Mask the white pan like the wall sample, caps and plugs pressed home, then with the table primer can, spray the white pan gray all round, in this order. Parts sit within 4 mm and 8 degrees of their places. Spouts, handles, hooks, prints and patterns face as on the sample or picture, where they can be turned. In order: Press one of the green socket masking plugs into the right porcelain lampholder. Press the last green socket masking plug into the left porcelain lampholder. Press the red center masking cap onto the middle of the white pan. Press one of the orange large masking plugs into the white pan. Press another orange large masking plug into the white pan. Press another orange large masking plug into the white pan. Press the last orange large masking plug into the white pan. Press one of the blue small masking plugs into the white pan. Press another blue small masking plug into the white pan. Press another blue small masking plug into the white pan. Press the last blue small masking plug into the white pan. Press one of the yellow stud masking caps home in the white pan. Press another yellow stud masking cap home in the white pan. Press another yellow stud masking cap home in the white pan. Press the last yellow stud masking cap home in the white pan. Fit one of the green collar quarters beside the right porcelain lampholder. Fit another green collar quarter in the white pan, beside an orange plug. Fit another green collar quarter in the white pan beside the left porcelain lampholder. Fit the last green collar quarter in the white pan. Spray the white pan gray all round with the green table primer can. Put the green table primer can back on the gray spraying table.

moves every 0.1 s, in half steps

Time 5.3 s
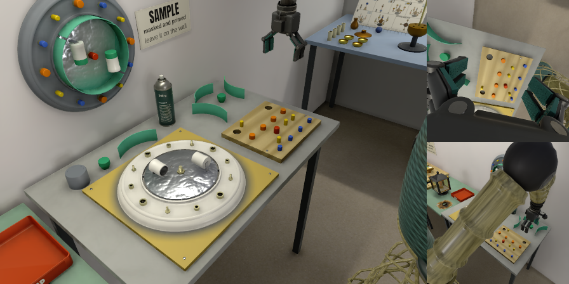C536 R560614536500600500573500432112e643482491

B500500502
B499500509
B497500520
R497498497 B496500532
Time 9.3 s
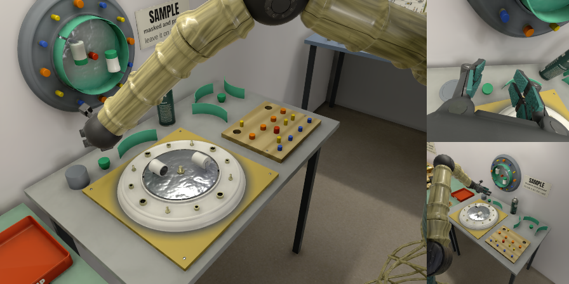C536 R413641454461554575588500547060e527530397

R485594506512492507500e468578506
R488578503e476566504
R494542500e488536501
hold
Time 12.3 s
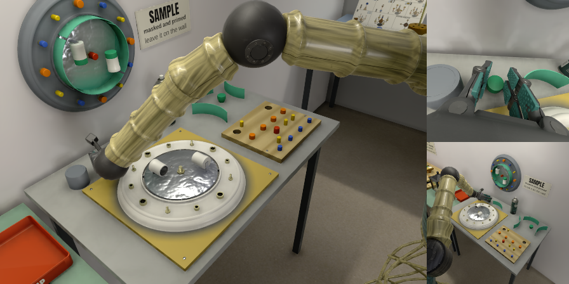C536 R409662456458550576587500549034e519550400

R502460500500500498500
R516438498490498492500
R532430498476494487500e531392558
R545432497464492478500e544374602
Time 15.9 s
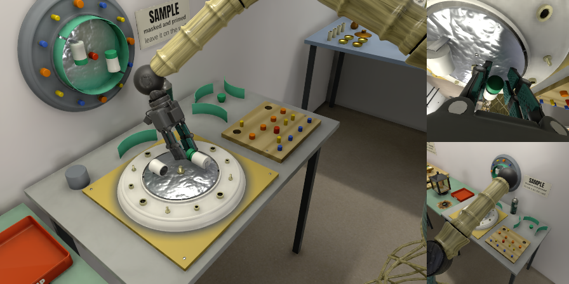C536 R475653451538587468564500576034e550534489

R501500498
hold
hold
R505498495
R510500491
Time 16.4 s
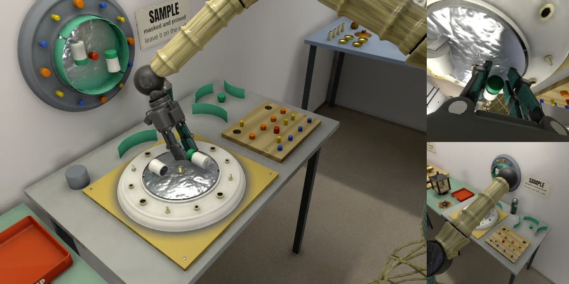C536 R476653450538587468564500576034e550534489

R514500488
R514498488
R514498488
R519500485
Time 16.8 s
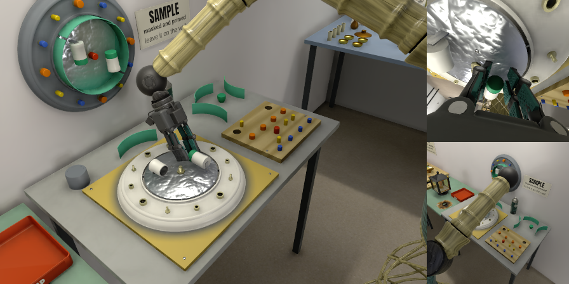C536 R477653449537587468565500576034e551532489

R519500485
R519500485
hold
hold
R510500491
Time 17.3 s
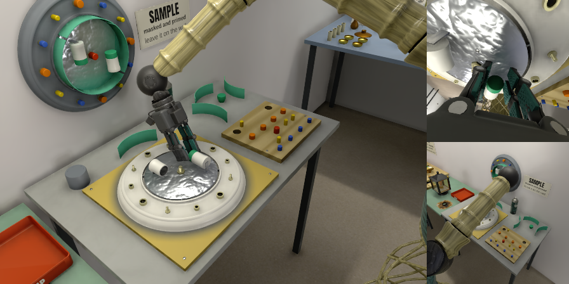C536 R477653449537587469565500576034e551531489

R503500497497500497510
R501498498
R500498500
R498500500
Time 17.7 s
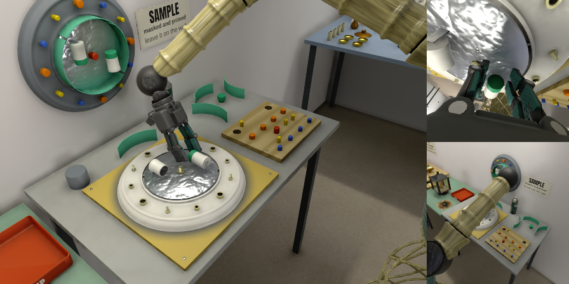C536 R477653449538587468564500576045e551533489

hold
hold
hold
hold
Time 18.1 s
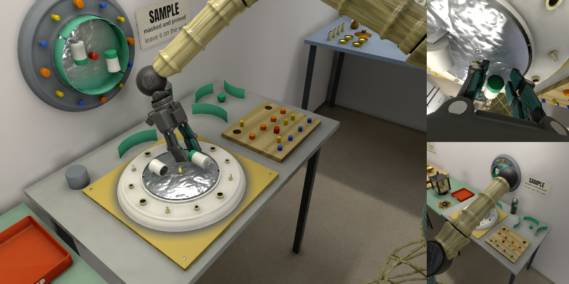C536 R477653449538587468565500576044e551533489

R493478506
R487460514500504500500
R496462526502522500500
R509480535502542500515
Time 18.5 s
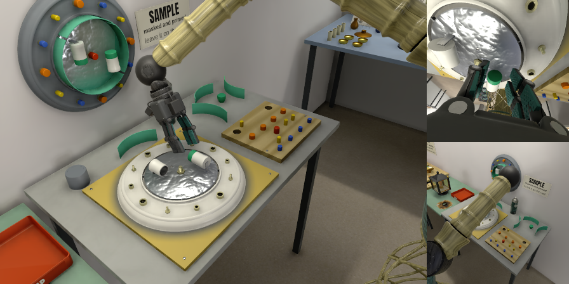C536 R476646453535587464573499569045e553530491

R514490540500556502500
R512492538500562502500
R511494534502566500500
R510494532504566501500
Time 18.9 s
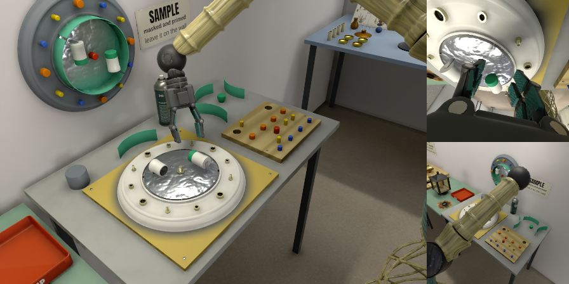C536 R478645462514587453596500528059e566526501

R511496534504566501500
R513496536504564501500
R511498536506564499500
R511498536506564499500
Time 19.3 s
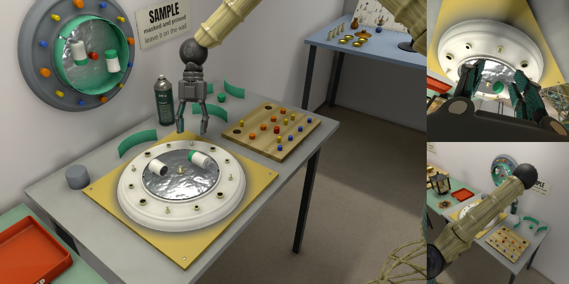C536 R481645470491589455598500479059e577518505

R511498534508564498500e526446479
R513498536507564496500e514440466
R511498536507564496500
R512500538509564494500
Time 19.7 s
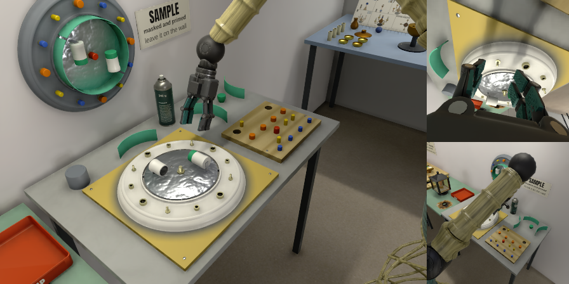C536 R483645478473591468576500435059e581506500

R514500538508564492500
R511498536508562492500
R512498538508564492500
R514500538506564490500
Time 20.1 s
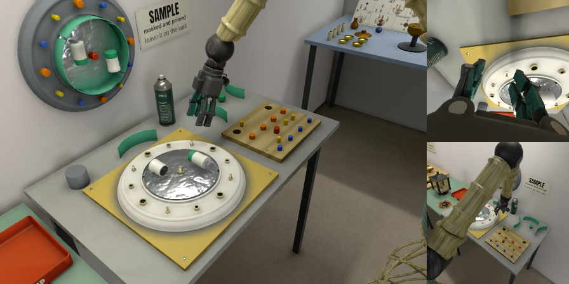C536 R486644487468594487537500407059e577495485

R514500538505564488500
R514500538503564487500
R513500536503564487500
R513500536500564485500
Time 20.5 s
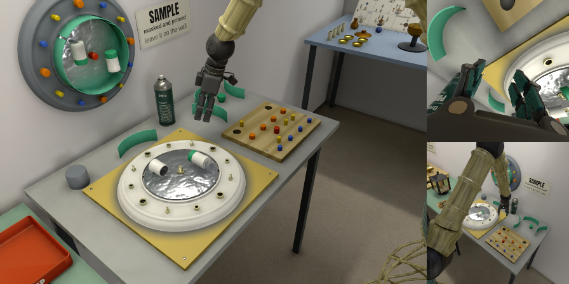C536 R489645495474596502490499401059e567490465

R513500536499564486500e437508396
R513500536498562484500e436518403
R513500536496562484500e440526416
R515500535494564485500e444532432
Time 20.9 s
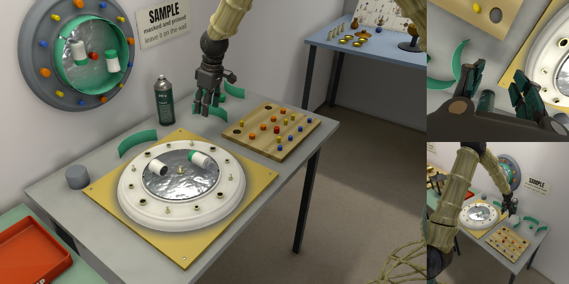C536 R491644502485599508450500413059e554494446

R515500535490562486500e450538449
R513500536489562488500
R513500536489562488500
R513500536487562489500
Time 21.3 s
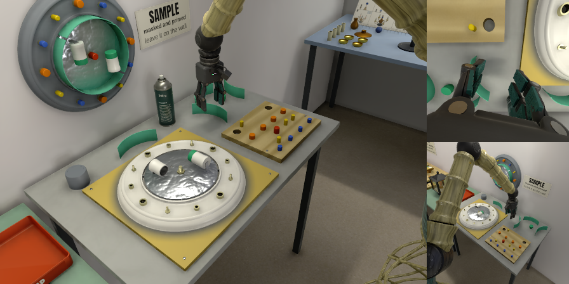C536 R495645511499600502413500451059e545502438

R513500534484562492500
R515500533482564494500
R515500533483562496500
R513500534481560499500
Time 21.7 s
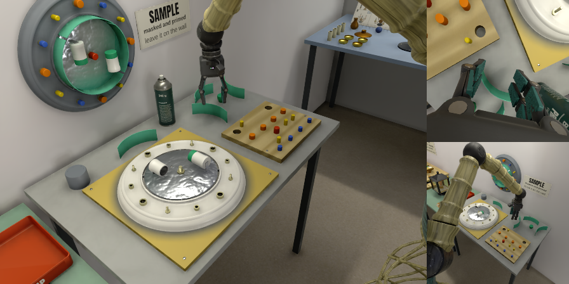C536 R498645518500599488400500496059e542508444

R511498534480560501500e504516549
R511498534480562503500
R512500532481562505500
R512500532480562509500
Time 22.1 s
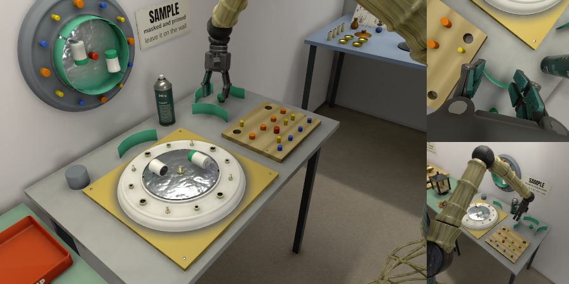C536 R500645526489596475409500542059e544511456

R510498532481560513500
R511498534483560515500e536490555
R510500532484560516500e537488550
R510500532484560518500
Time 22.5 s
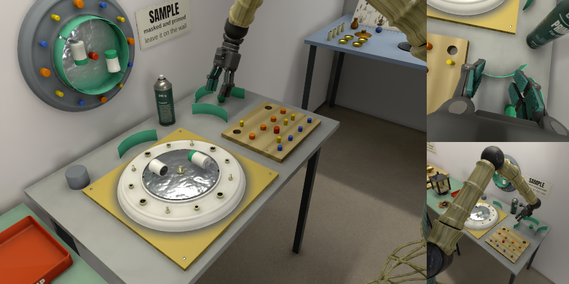C536 R502645533466590473437500577059e551509468

R511500534486560520500
R511502534489560521500
R510504532491560523500e561478555
R508504533494560526500e565478556
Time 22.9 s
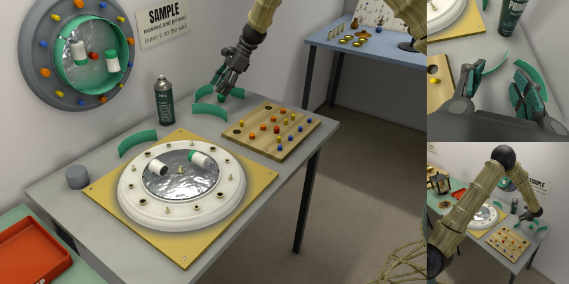C536 R504646541442580486477500597059e563504480

R508504533499560527500e570482557
R510506532500558527500e576488564
R509508529501552522500e550498545
R509510527503546520500e498508507
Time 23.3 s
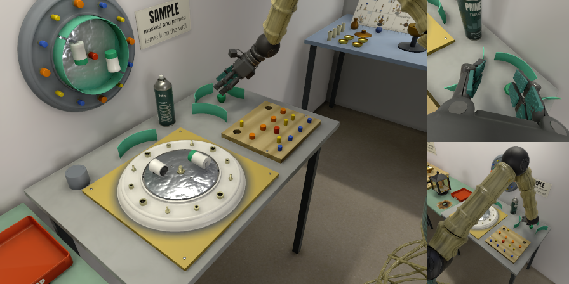C536 R506647549428568513519501598059e577502492

R508510523507546521500e431522453
R508510525511550520500e376540409
R507512527514550521500e358560393
R508520531513540517500e391570426
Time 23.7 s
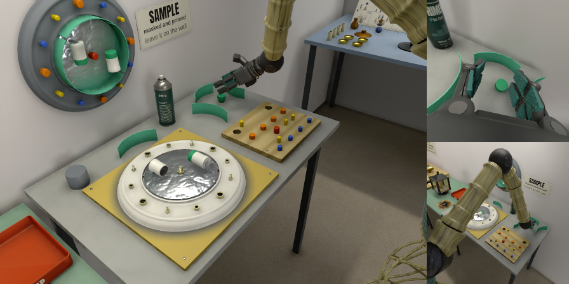C536 R508650554428555543551501586059e557510478

R512530532512530514500e432566468
R510522524
R502508508502506501500
R497496495
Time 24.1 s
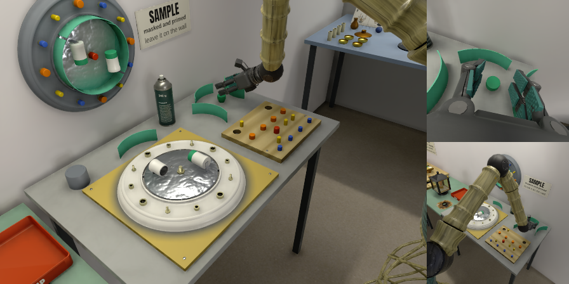C536 R509655559431550552560501580059e549518474

R498494492502500500500
R498500499
R490516511
R483530515
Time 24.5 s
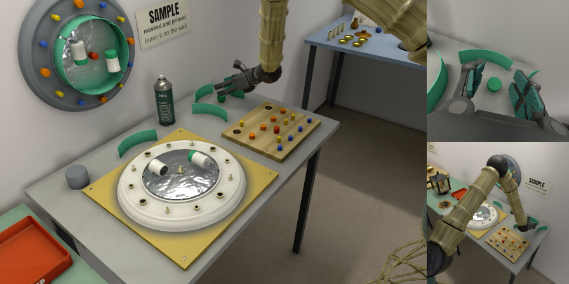C536 R508656560431550552560500580059e548519474

R484532510
R491524504
R498514500
R500506498
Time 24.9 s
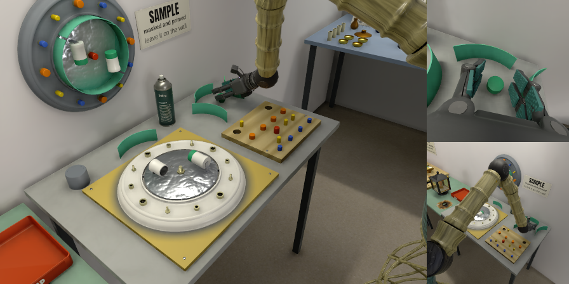C536 R506661561431550552560500580060e546525476

R500502498
hold
R502500500500500500460
R502498500500500500460
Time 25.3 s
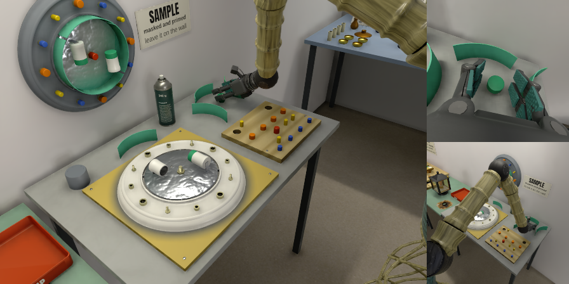C536 R506662561431550552560500580055e546526477

R500498498500500500460
R500498498500500500460
R500498498500500500490
R500498500500500500490
R500498500500500500490
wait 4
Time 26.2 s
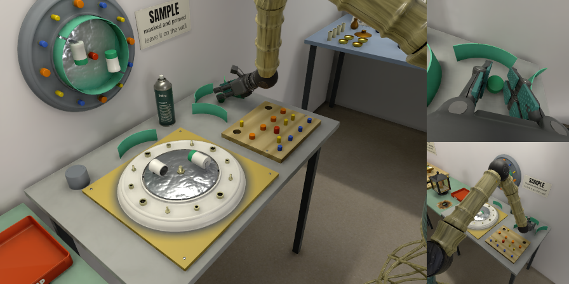C536 R506662561431550552560500580034e546525477

R501500498e506498507
Re523490527
Re540482544
Re548482550
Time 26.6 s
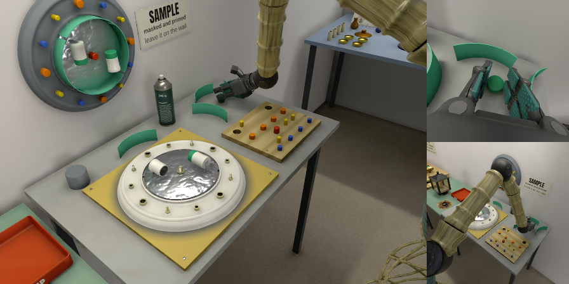C536 R506662561431550552560500580034e550523481

Re549484549
R500500498e549486549
R500498498e546488544
R500482498e537480526
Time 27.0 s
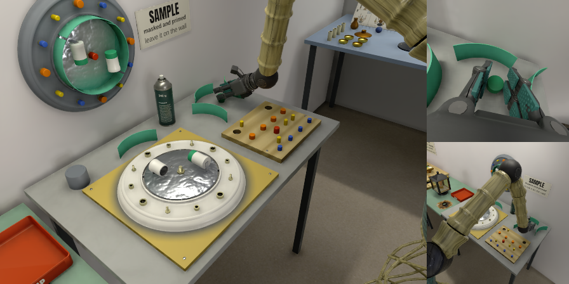C536 R506662561431550552560500580034e560520491

R499462496500498500500
R495440487497492495500
R492428475491484488500
R490434468486474479500
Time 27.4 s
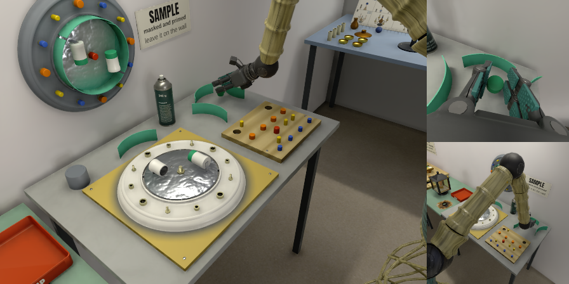C536 R505650558430555546555500583034e569508490

R492448467485468473500
R490458469485468473500
R491466471488472476500
R491474473491476480500
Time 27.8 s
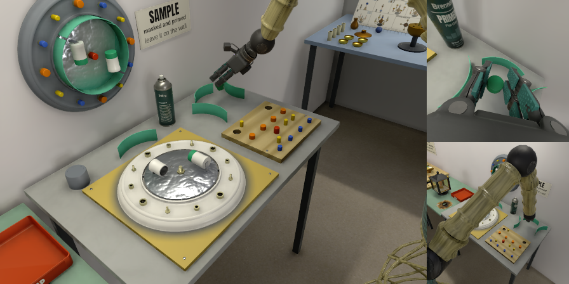C536 R503641552435571526536499593034e591498498

R489478472494478483500
R487478474496480483500
R485478467495476481500e630572599
R481480455496470474500e603586590
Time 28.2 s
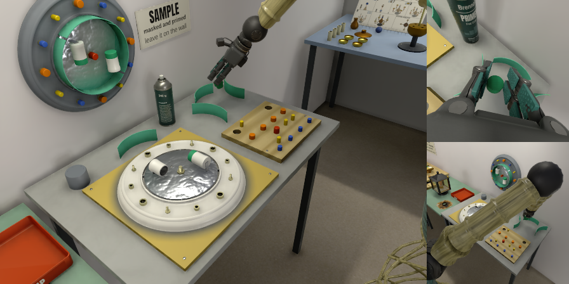C536 R501636546442581513521499598034e617506516

R476480444495464470500e558582566
R471484435496458468500e508566541
R468490423499452463500
R467494418505450462500
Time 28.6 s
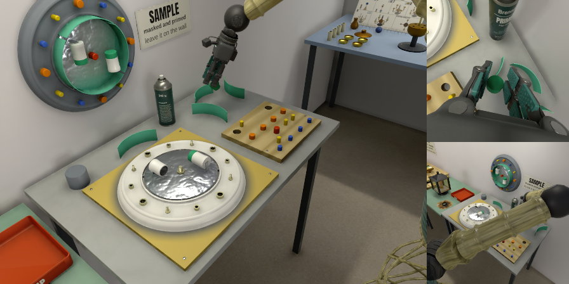C536 R495634533462593497490500599034e620519525

R464496414509450463500
R461498411512448464500
R462498413513448468500e389492452
R464498412516446471500
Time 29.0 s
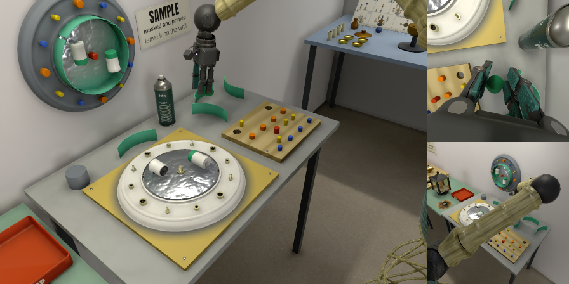C536 R487633516490599495453500588034e598517517

R464498412520446472500
R467502411521446476500
R471504417522446480500
R478504419521444484500e428478425
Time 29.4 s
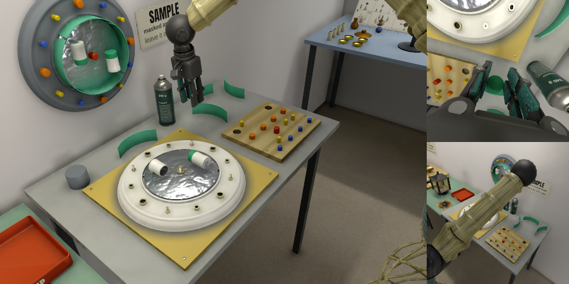C536 R479633495508599512421499562034e577513501

R483504418521444486500e437472421
R485498407522442490500e447468420
R489496400521442493500e455466420
R495496398519440495500
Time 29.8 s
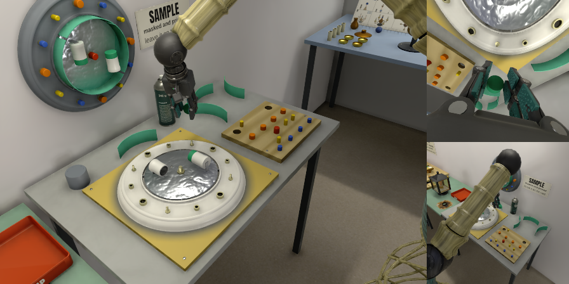C536 R476633476507595531403500523034e565506484

R498498400518440498500
R498500400516440500500
R499498395515440502500
R498500393511438503500
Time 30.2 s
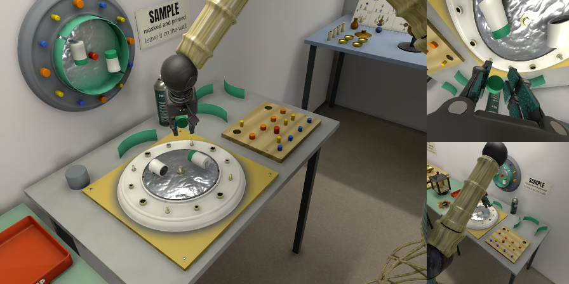C536 R475633454490589543403500477034e560500469

R496502394507438504500e490476445
R495508396505438505500
R495514396503440503500
R493524405500450502500
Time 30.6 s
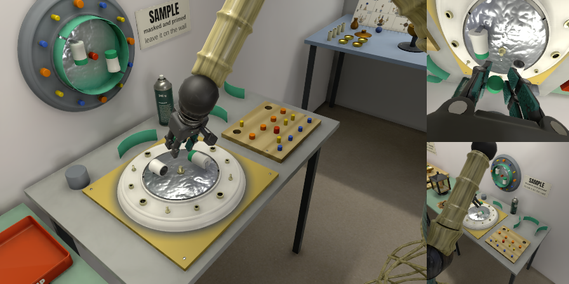C536 R474635431468587539423500436034e557496457

R489530424500464500500
R491522455498480500500
hold
hold
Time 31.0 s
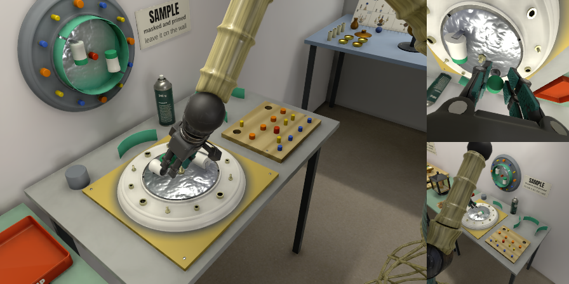C536 R472640420462586533436500423034e553498453

R502498501
R500500500
hold
R500500500
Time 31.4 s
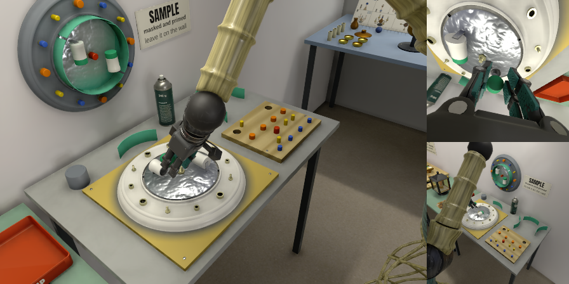C536 R472640420462587532436500423034e553498453

R501514498
R501532496
R499544496
R500546498
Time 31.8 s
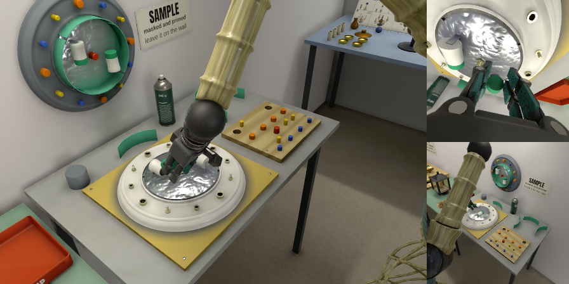C536 R472645420462587532436500424034e549501452

R500538500
R500526500
R498516500
R497508503
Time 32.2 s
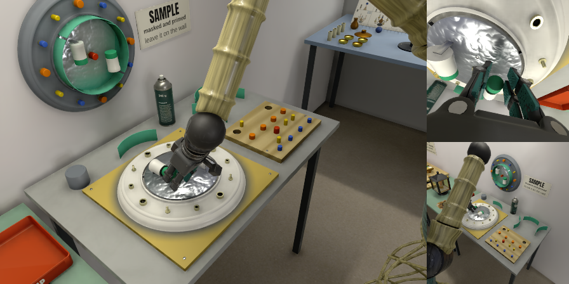C536 R472652420462587532436500424034e546505451

R495504505
R495502505
R493500506
R493500506
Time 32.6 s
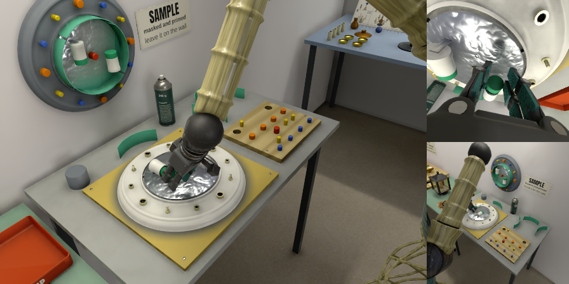C536 R471653421462587532436500424034e546506452

R495500503
hold
hold
R495500503
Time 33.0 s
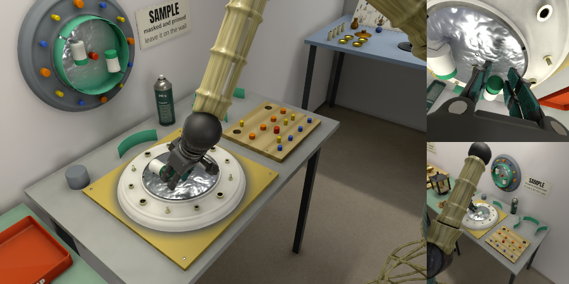C536 R470653422462587532435500424034e545506452

R489500507
R486500510
R486500510
R484500512
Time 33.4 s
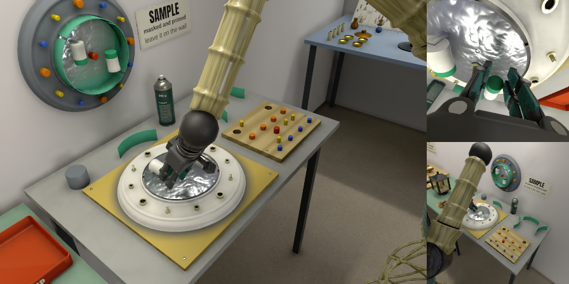C536 R469653423462587532435500424034e545507453

R481500515
R481500513
hold
hold
R489500507503500503500
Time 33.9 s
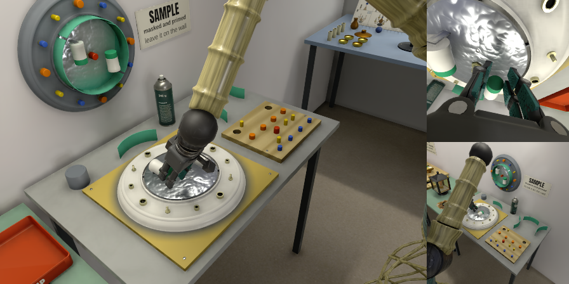C536 R469652423463587531436500423034e545507454

R498500500503500503510
R500500498
hold
hold
